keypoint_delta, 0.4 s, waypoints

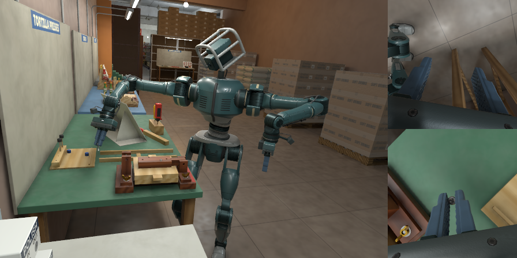R -416 439 1106, -14 85 -51, -96 0 27, 10. L 358 451 1017, -1 100 -1, -34 -1 -94, 56. Base. Camera 1387, 2 29 96, 100 -8 0

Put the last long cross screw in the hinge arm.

R628469489539497502546498483 L500500500 B500500500
